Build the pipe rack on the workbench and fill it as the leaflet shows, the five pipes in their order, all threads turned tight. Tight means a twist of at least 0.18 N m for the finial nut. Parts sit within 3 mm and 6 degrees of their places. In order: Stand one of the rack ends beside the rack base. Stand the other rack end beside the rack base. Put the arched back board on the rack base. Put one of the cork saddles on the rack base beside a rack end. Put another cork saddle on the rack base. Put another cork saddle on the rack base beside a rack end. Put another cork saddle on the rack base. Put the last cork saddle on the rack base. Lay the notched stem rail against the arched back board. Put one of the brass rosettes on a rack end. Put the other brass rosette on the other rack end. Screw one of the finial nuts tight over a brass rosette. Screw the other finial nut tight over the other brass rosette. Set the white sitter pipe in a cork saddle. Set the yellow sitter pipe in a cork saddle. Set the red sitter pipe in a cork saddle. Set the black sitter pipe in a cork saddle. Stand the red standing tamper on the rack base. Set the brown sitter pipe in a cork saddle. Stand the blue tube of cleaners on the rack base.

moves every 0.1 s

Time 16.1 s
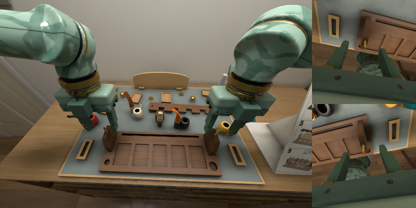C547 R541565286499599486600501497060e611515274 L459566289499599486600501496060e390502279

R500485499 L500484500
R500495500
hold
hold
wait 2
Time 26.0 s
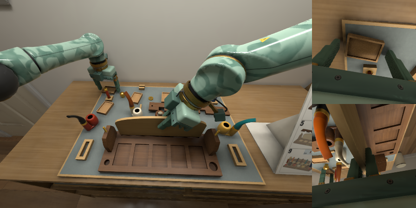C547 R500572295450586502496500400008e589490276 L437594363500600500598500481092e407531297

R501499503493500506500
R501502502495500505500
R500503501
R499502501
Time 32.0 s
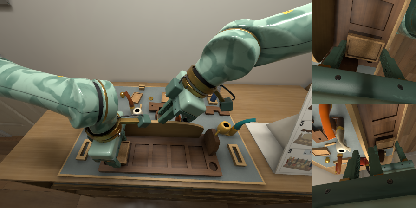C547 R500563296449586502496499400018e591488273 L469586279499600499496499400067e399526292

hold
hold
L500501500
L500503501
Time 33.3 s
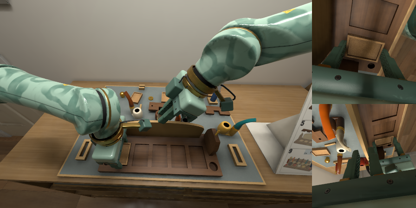C547 R500563296449586501496499400018e591488273 L469590280499600500496500400067e399529293

hold
L500500500500500500511
hold
hold
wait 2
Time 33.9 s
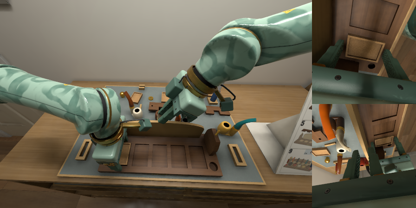C547 R500563296449586501496499400018e591488273 L469590280499600500496500400078e399529293

L500496499
L500491499
L500487500
L500487500
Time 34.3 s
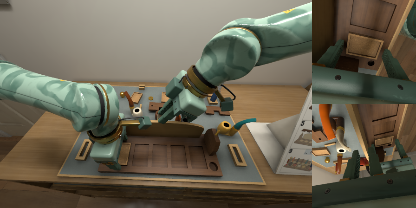C547 R500563296449586501496499400018e591488273 L469587280499600500496500400078e399527293

L500492500
L500497499
hold
hold
R500499500 L500499499
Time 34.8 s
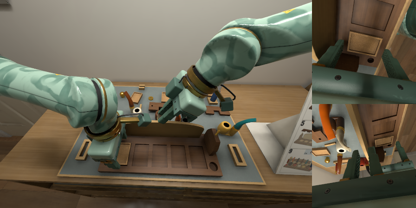C547 R500563296449586501496499400018e591488273 L469585280499600500496500400078e399525292

R500493499e505504503 L500494499e500485496
R500484498501500500500e511508505 L500485499501500500500e501467491
R500478498e511507505 L501477499e501458488
R500477499e509507504 L500476498e501460487
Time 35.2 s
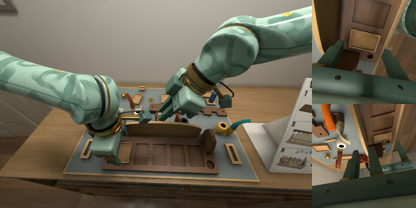C547 R500562298449586502496500400018e595494276 L470585282499600501496501400078e399517291

R500479501e508509504 L499479500e501464488
R500485501e506513505 L500485501e501472491
R500494501e504520507 L500493500e502483495
R500500501e503517505 L500498500499500500500
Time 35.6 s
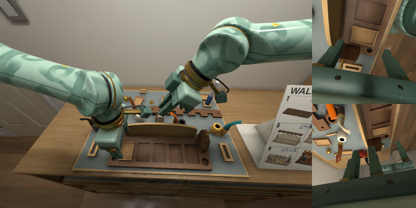C547 R500563303449586502497500400018e598509283 L470586287499600501496501400078e400514292

R500501501499501500500e502508502 L500500501
hold
R500498498
R501499499 L500498499501500500514
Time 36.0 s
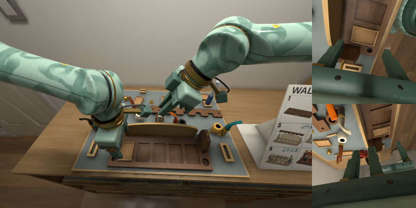C547 R500563303449586502496499400018e598511284 L470586287499600500496500400078e400514292

R511499504500499497500 L500491508500501500500
R523498508500499493500 L501482518
R533496511500500489500 L502475528500502500500
R539496514500500485500 L501472537500503500500
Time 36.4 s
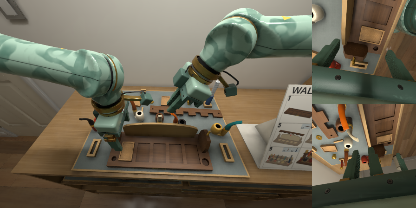C547 R509562306458591501496500400018e601508281 L470579294499600500494500400092e399511291

R541497515499500483500 L501478544500504500500
R540497514499500482500 L502486548501504500500
R541497514500500482500 L502493550501504500500
R541497514500500482500 L502497550501504500500
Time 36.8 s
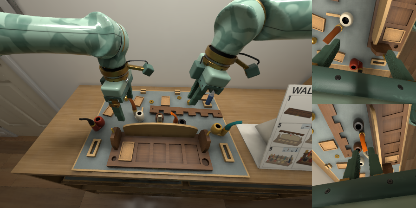C547 R527561312482598500496500400018e601502277 L471572315499600499488499401092e403511292

R538501513500500484500 L502499551501504500500
R532504512500500488500 L501501551501504500500
R520504508500500493500 L502502551501504500500
R507501502500500497500 L502504550501504500500
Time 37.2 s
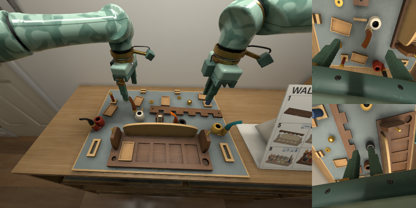C547 R540562317498600500496500400018e600499276 L472572335500600499482499402092e412516298

L501514545501504500500
R500499499 L501528537502503500500
L501540523502503500500
L501547509501503501500
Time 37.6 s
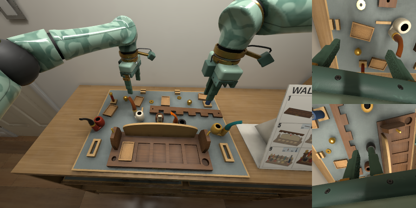C547 R541562317500600500496500400018e600498276 L473580353500600499477499403092e421526302

L501545501501503501500
L501538499501502500500
L501522499
L501508499
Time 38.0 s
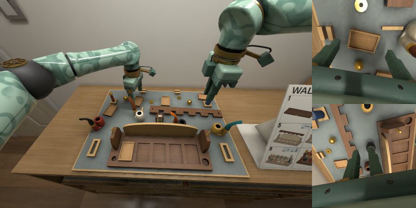C547 R541562317500600500496500400018e600498276 L473598354500600499473499404092e422536303

hold
hold
L499508501
L499516501e502506500
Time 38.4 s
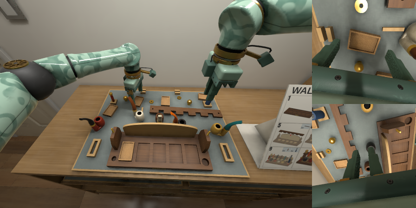C547 R541562317500600500496500400018e600498276 L473600354500600500473500404092e423537303

L500518500500501500500
L500515500
L500508500
hold
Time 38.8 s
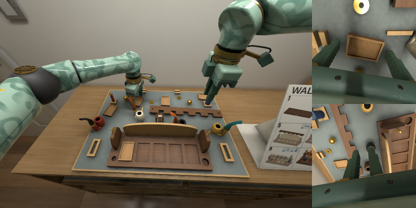C547 R541563317500600500496500400018e600498276 L473607354500600500472500404092e424540303

hold
R500499499500500500540 L500499499500500500494
R500500500500500500540
R500500500500500500540 L500500499501500500494
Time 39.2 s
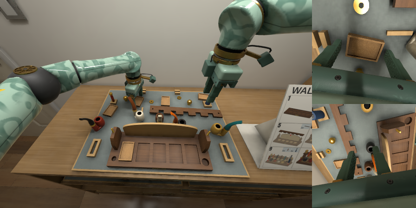C547 R541563317500600500496500400050e600498276 L473607354500600500472500404086e424540303

R500499499500500500525
L500499500500500500494
L500499500
L500499499500500500494
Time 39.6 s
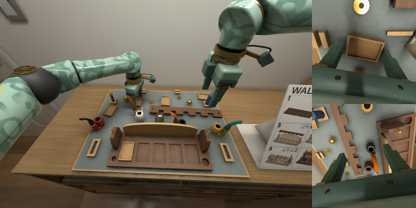C547 R541562317500600500496500400075e600498276 L473607355500600500472500404074e423540303

hold
L500499500500500500494
hold
L500498499
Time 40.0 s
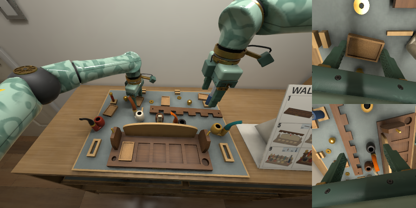C547 R541562317500600500496500400075e600498276 L473607355500600500472500404067e424540303

L500490499
L499480499
L500466499500499500500
L500455499500498500500
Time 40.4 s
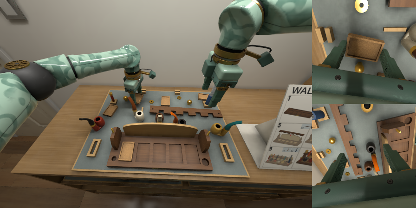C547 R541562317499600500496500400075e600498276 L473598354500600500473500404067e422535303

L500450499500497500500
R499501501 L500451497500497500500
R492505508 L502456485499497500500e494470495
R484510516 L505464472499497500500e487471492
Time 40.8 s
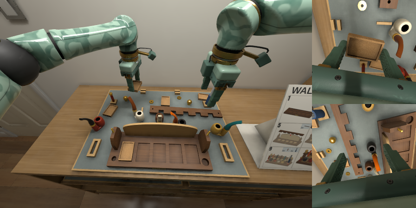C547 R539564319499600500496500400075e598499278 L473577352500600501477501403067e420523302

R476515524 L507478460500497500500e482477491
R472518529501501500500 L508491453499497500500
R470520531 L509498450499497500500
R470519532501501500500 L510500449499497500500
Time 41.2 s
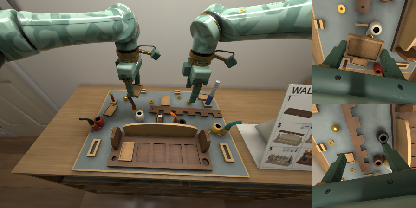C547 R528571331500600499495499400075e585504288 L477571333500600501482501402067e413514298

R470519532501501500500 L509500448499497500500
R469520532501501500500 L509500449499497499500
R469520532501501500500 L510501449499497499500
R471522531501501501500 L510501448498497500500
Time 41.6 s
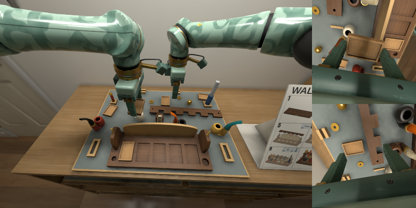C547 R515580345500600499494499400075e566513296 L480571311500600502487501401067e410509295

R476528526501501501500 L510502449498497500500
R481533520501501500500 L510507450499497500500
R488533512 L508519458499497500500
R495529506 L507532467499497499500
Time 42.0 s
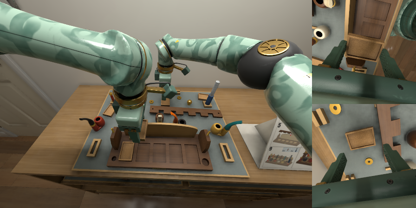C547 R506592354500600499492499400075e551526299 L484574292499600501491501400067e414505295

R499516502 L504543482499498499500
L501547493500498500500
R500500500 L500542498500498500500
L500533499
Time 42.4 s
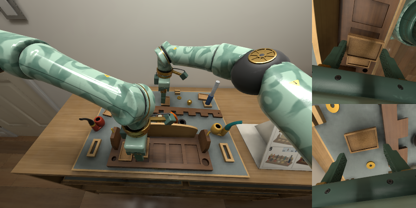C547 R506598355500600500492500400075e550528299 L485594285499600500495500400067e418517300

L500518500
hold
hold
L500499499
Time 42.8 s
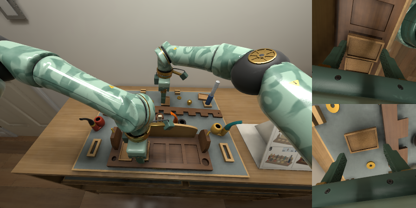C547 R506598355500600500492500400075e550528299 L485599286500600500495500400067e418520301

R500501499
R500508499500501500500 L500502500
R501515500 L500504500
R501516500500501501500 L500506500500499501500
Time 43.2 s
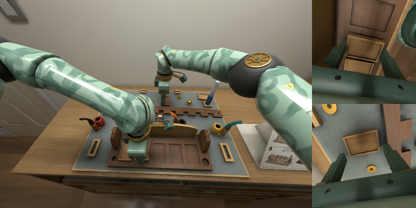C547 R506601355500600500491500400075e550531299 L485600286500600500495500400067e418521301

R500514500 L500507500
R500508500500500500500 L500507499
L500506499
hold
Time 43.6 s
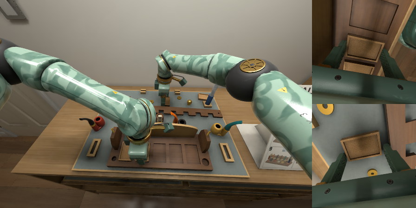C547 R506606355499600500491500400075e549533299 L485603286499600500496500400067e419523301

hold
hold
R500499499500500500494 L500501499500500500511
hold
hold
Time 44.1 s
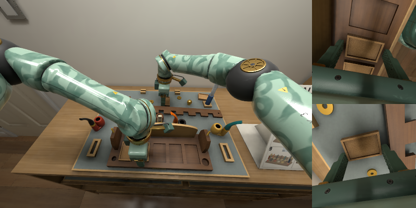C547 R506605355499600500491500400069e549533299 L485604286499600500496500400078e419523301

R500499500500500500494 L500499500
hold
R500500499
R501495498 L500493500
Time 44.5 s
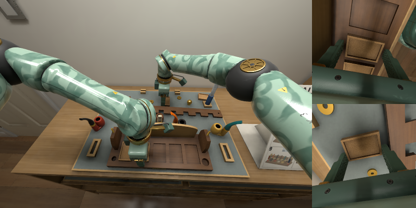C547 R506605355499600500491500400068e549533299 L485604286499600500496500400078e419523301

R502486496500500500494 L501483499
R503473490 L501469499500502500500
R504461483 L500456499500503501500
R506455478 L495452505500503502500
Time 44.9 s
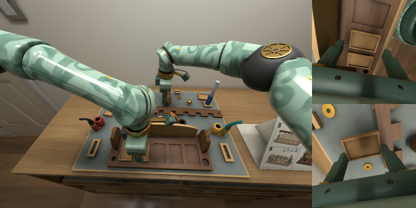C547 R507597352499600500491500400068e556524299 L485593286499600500494500400078e418513299

R507453477 L486458516500504502500
R507455474499499500500 L476470528500504502500
R508460469e524465487 L469485537500504502500
R510469463 L466495541500505503500
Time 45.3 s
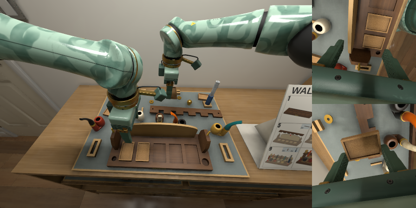C547 R511576340499600500492500400068e567509295 L476578297496600500488500401078e407508293

R513480455499499500500 L465499541501505503500
R514490450 L465502542501505503500
R514495449 L466505542501505503500
R514498448499499499500 L466512541501504503500
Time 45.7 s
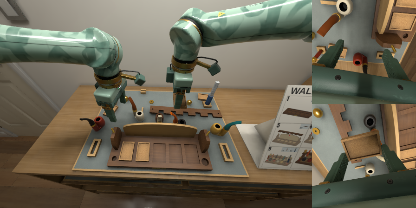C547 R516571322499600500493500400068e581501288 L463578314493600501481499402078e397513291

R514500448 L468521538501504503500
R514501449 L471529535502504503500
R515502449499499500500 L473535533502504502500
R514510453 L478535527501503502500
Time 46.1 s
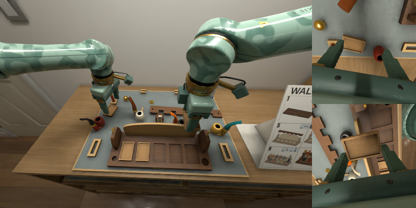C547 R523572297500600500495500400068e592499282 L448590332490599502474499404078e394524291

R511523459e511507497 L483533520501502502500
R507536472e502514506 L490523512
R503545487499499500500e498521513 L495511505501501501500
R501546495
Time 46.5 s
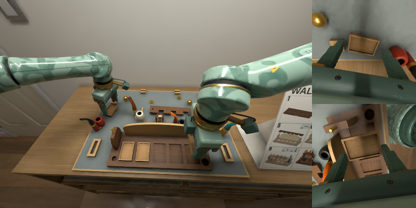C547 R526583285500600500495500400068e594505284 L443599338488599503472499404078e394530292

R501540498
R500526499
R500511499
hold
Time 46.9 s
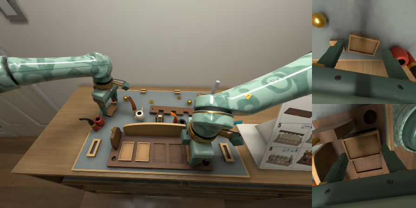C547 R527598284500600499496499400068e592512288 L443599337488599503471500404078e394530291

hold
hold
L501500500500500500497
hold
R500500500 L500504499
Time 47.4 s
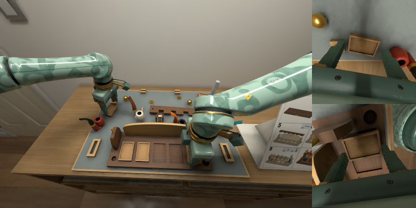C547 R527598284500600499496499400068e592512288 L443599338488599503471500404075e394530292

R501501500 L500511499
R501503500 L501515500
R501505500500499500500 L501516500
R500506500 L500511499
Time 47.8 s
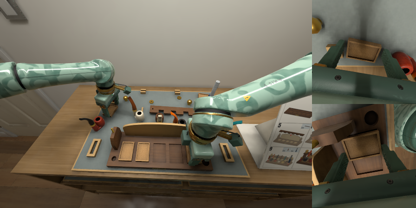C547 R527599284500600499496499400068e592513288 L444605338488599503471499404075e395534292

R500506500 L500504499
R500505500
R500504500
R500503499
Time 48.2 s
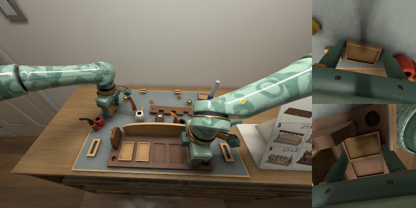C547 R527602285500600499496499400068e591514289 L444606337488599503471500404075e395534292

hold
hold
hold
R500500500500500500510 L500500499500500499494
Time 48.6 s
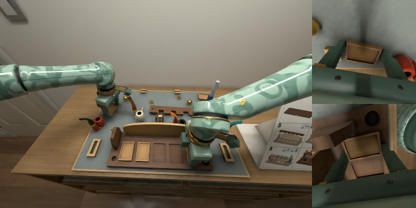C547 R527602285500600499496500400068e591515289 L444606337488599503471500404075e395534292

hold
L500500500500500500494
L500499500
hold
hold
